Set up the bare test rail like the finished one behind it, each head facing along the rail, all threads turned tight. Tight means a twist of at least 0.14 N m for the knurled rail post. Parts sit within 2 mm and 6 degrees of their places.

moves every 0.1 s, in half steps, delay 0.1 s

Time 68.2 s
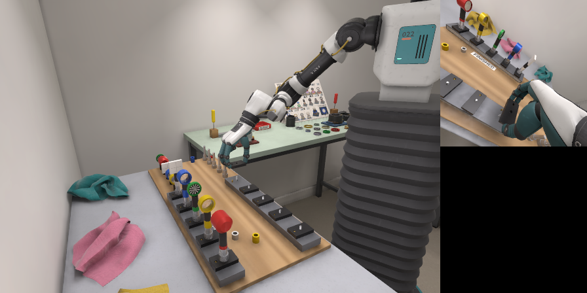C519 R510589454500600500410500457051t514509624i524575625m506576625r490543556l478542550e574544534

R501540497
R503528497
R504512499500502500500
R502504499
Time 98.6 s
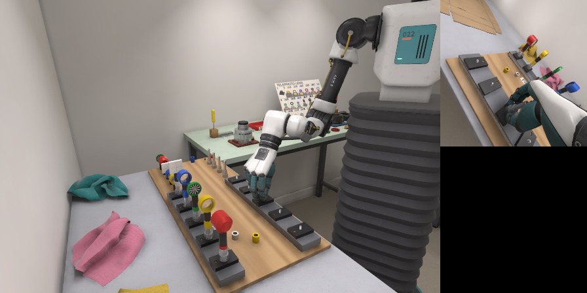C519 R529599419501600499431500428014t514531624i524560625m506560624r490541558l479539553e595566497

R502498499503622501500
R501498497502626499500r500501499l500501499
R502498499502626499500
R502498499502626499500
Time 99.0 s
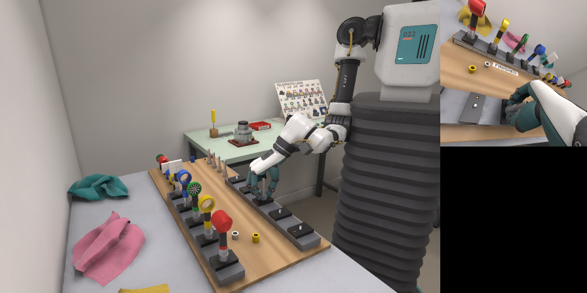C519 R529600419501600499400501503014t514531624i524560625m506560624r490541557l478541551e607567478

R502498499502628499500t504514496r499502499l500501499
R502496499502624499500
R502496499502602499500
R501496502502574499500
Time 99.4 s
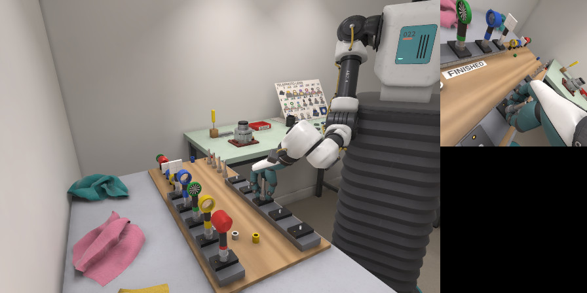C519 R529600419500600499436501577014t514531624i524560625m506560624r490543556l478542550e601560460

R503496501502542499500
hold
hold
Rt503510497i499494498m500498499
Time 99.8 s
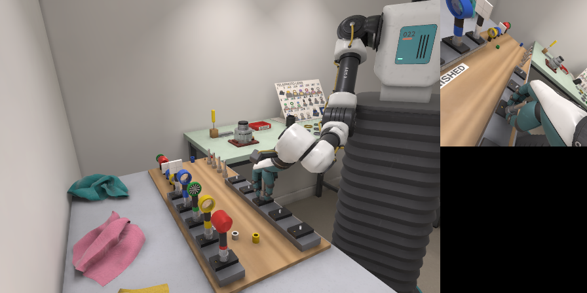C519 R529600419500600500457500590014t515531624i524560625m506560624r490543556l478542550e596554453

hold
R501496502500492500500t501505499i499497499m500499500
R500496500500474500500t500501500i499500500m500499500
R502496499498446501500t500498500i500502500m500502500
R502498499498416501500t500496500i500504500m500504500
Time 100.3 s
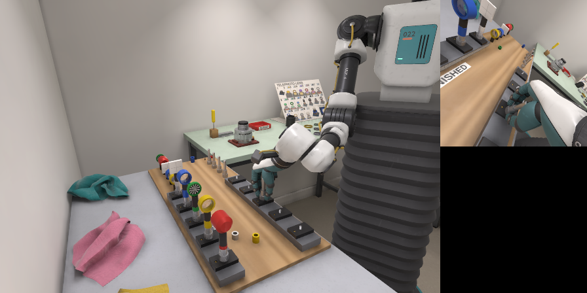C519 R529600419500600500451500587015t515530624i524561625m506561625r490543556l478542550e597555454

R502498499500394500500t500496500i500504500m500505500
R504498501500386500500
R504496501500386500500t500499500i500504500r500498504l501499503
R503498501498388501500m500501500r500499504l500499503
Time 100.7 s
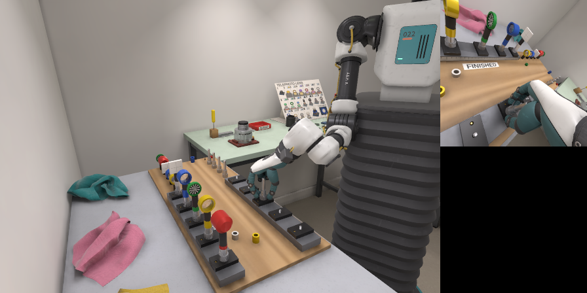C519 R529600419501600500408501539024t514526624i524565626m506565625r490543556l478542550e606564467

R500496500499384503500i500502500m500501500r500498507l501498506
R502498499499386503500r500500504l500499503
R502498499500388500500r500500504
R504498499500386500500r500500502l501499503
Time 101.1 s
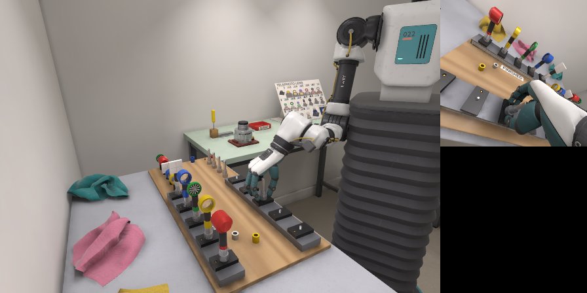C519 R529599419500600500407500463026t514526624i524568626m506567625r490541562l478540556e605568485

R502496499499386498500r500500502
R504498499499384498500r500500502
R502498499499386498500r500500501l500500502
R502498499499386498500r500499501
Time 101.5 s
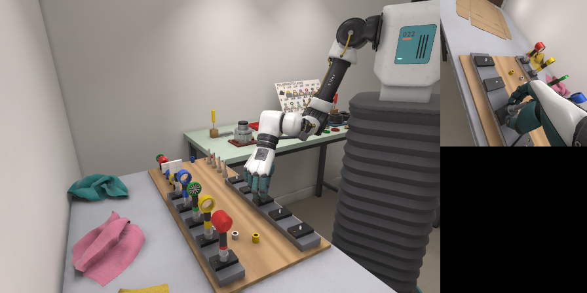C519 R529600419499600501461500408026t514526624i524568626m506567625r490541565l479539558e589564499

R502496499499386498500
R502496499501386497500r500499501
R502496499501384497500
R502494499501386497500
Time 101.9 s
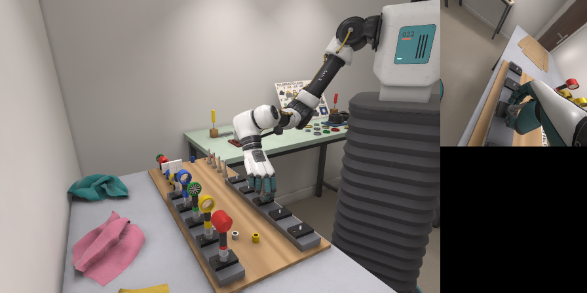C519 R529600419499600500537501407026t514526624i524568626m506567625r490540566l478539560e574556495

R504494501501396497500
R504494501501416497500
R505494502501444497500
R505494502501472497500
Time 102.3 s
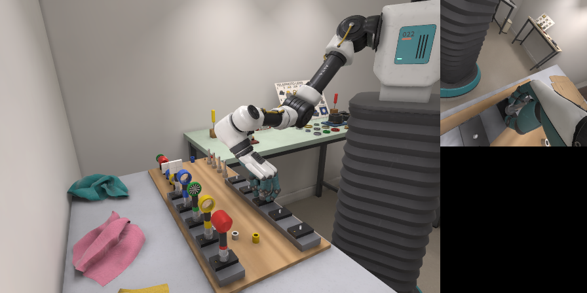C519 R529600419499600500588500453026t514526624i524568626m506567625r490540566l478539560e568549475

hold
R503496501
hold
Rt501506500i500494500m500496500
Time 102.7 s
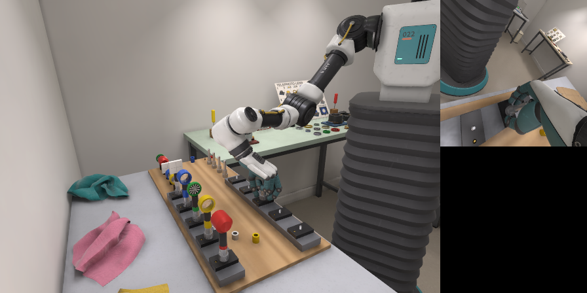C519 R529600419501600500593499464026t514526624i524568626m506567625r490540566l478539560e567547471

R502496499501502502500
R502496499501504502500i500494500m500496500
R503496501500506500500t500499500i500494500m500496501
R503496501500506500500i500499500m500496501
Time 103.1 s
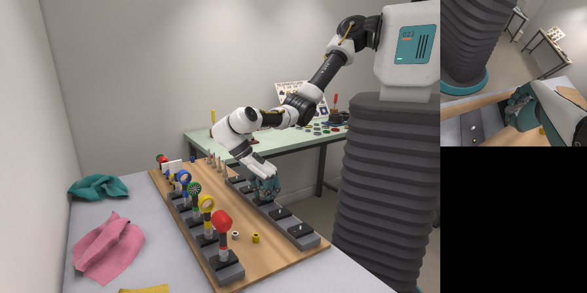C519 R529600419500600500593500463018t515530625i524562626m506563625r490540566l478539560e567547471

R503496501498508501500m500495500
R503496501500510500500m500494499
R503496501500522500500t500505499i499495499m500498499
R503496501500538500500t501511497i499492498m500495497r500500498l501501498
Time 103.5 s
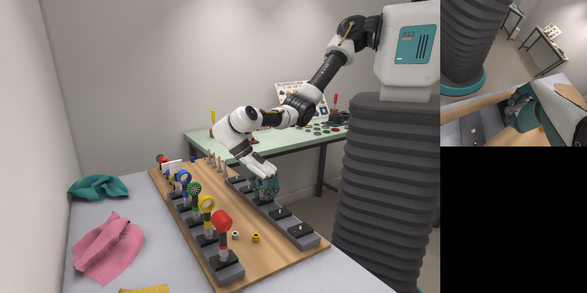C519 R529599419500600500591500458018t515528625i524562626m506560626r490540566l478539560e567548473

R501498502501570502500t501516495i499491497m500493496r500500497
R501498502501598502500l501500497
R501496502498616501500t503514496i498491497r500500497l501500497
R503496501498618501500r500500497
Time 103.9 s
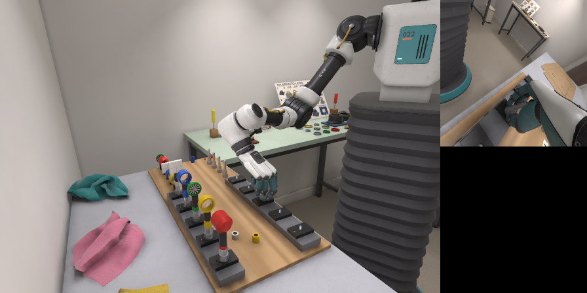C519 R529600419500600501564501424013t514531624i525560625m506559625r490540564l479540558e570553487

R503498501498616501500l500500498
R504498499500616500500r500500497l500500498
R504496499500614500500
R504496499501614502500r500501497l500501498
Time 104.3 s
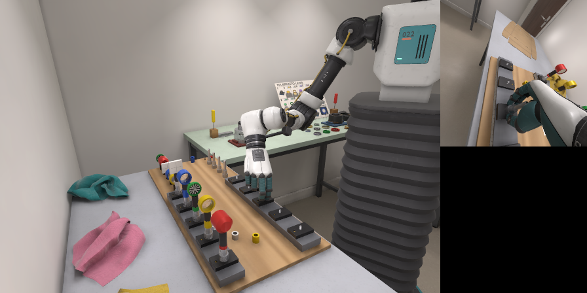C519 R529600419501600500491501400013t514531624i524560626m506559625r490540561l479539555e581560501

R502498499501612502500
R504498499501612502500t504514496r500501498l500501498
R504498499501616502500
R504498499503620501500
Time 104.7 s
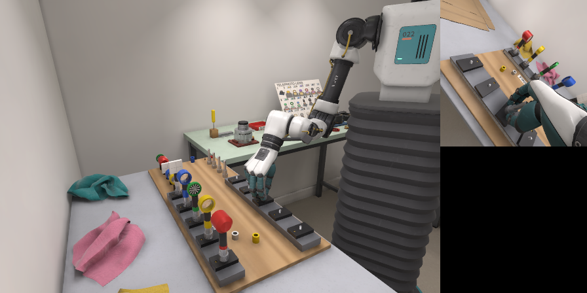C519 R528600419501600500424501435013t514531624i524560626m506559625r490541558l478541553e599567492

R504498499503624501500r500501499l500501499
R503498497503626501500
R503498497503628501500
R501496497502626499500t505514496r499501499
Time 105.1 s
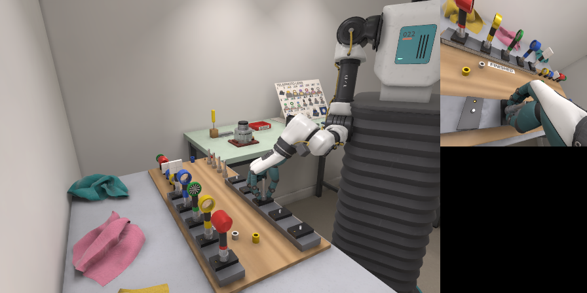C519 R529600419500600499401501514013t514531624i524559626m506559625r490542557l478542551e607566473

R501496497502624499500
R501496497502602499500
R501496497502576499500
R502496499502542499500
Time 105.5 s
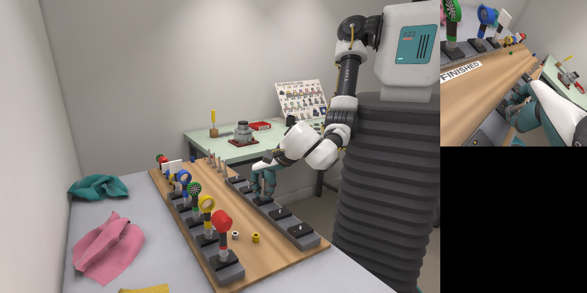C519 R529600419500600500441500581013t514530624i524559626m506559625r489542556l478542551e599557457

hold
R501496497500504500500
hold
hold
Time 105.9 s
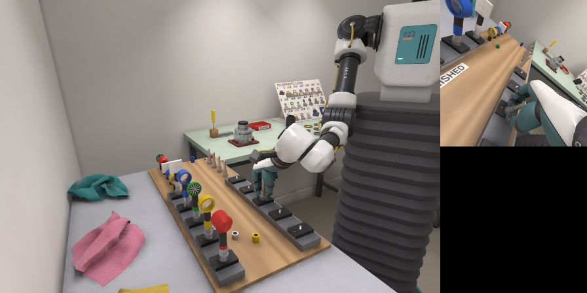C519 R529600419500600500458500591013t514530624i524559626m506559625r489542556l478542551e595554453

hold
R501496497500482500500t503507499i499496499m500497499
R501496497500460500500t501500500i500500501m500499500
R501496497500426500500t500498500i500502500m500502500
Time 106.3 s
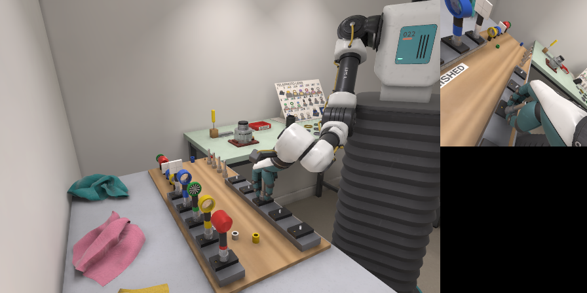C519 R529600419500600500455500589014t514530624i524559626m506559625r489542556l478542551e596555454

R501498497500402500500t500496500i500504500m500504500
R502498499500388500500t500495500i500508499m500508500r500499502l500499501
R504496501501386502500m500508500r501497503l500500503
R504496501501384502500t501500500i500504500m500505500r500499506l500499503
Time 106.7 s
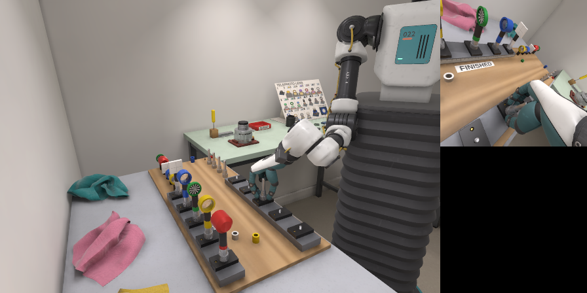C519 R528600419501600500418501557020t514527624i524562626m506562625r489542556l478542551e605562465

R503496501501386502500m500501500r500499504l501498506
R502496499500386500500r500500503
R502498499498388501500t500501500r500500502l500500503
R502498499498386501500r500500502l500500502
